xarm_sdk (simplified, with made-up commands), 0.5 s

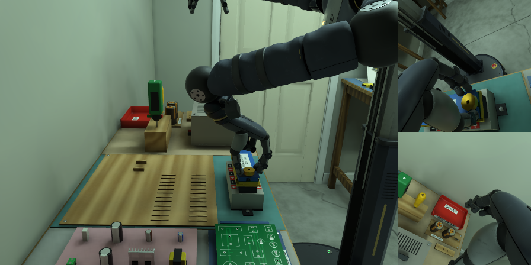R 485 -155 437, 0 0 -100, 100 0 0, 96, tips 15 -12 123, 21 106 124, 4 106 125, -13 107 122, -28 104 102. L 370 370 101, -1 0 -100, 93 38 -1, 30, tips 16 -24 124, 23 -69 126, 6 -69 125, -10 -42 58, -22 -41 52. Base. Camera 443 1026 430, 6 -93 -35, -100 -6 1
right.set_servo_cartesian([485.0, -155.5, 436.9, -179.9, 0.0, 90.0])
right.set_gripper_position(850)
right.move_thumb(14.9, -12.0, 123.1)
right.move_index(21.1, 105.6, 124.2)
right.move_middle(4.0, 106.3, 125.3)
right.move_ring(-12.5, 106.7, 121.6)
right.move_little(-28.1, 104.4, 102.2)
left.set_servo_cartesian([370.0, 369.8, 101.1, -179.6, -0.4, 112.2])
left.set_gripper_position(269)
left.move_thumb(15.9, -23.8, 124.5)
left.move_index(23.0, -69.1, 125.5)
left.move_middle(6.1, -69.2, 124.8)
left.move_ring(-10.1, -42.1, 57.6)
left.move_little(-22.2, -40.7, 52.0)
base.move(0.0, 0.0, 0.0)

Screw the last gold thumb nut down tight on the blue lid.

right.set_servo_cartesian([484.5, -155.4, 437.0, -180.0, 0.0, 90.0])
left.set_servo_cartesian([370.2, 370.5, 100.7, -179.9, -0.5, 173.5])
left.set_gripper_position(285)
left.move_thumb(15.8, -22.8, 124.5)
left.move_index(22.8, -70.1, 125.5)
left.move_middle(6.1, -69.9, 124.8)
left.move_ring(-10.1, -41.1, 63.8)
left.move_little(-21.6, -39.3, 58.4)
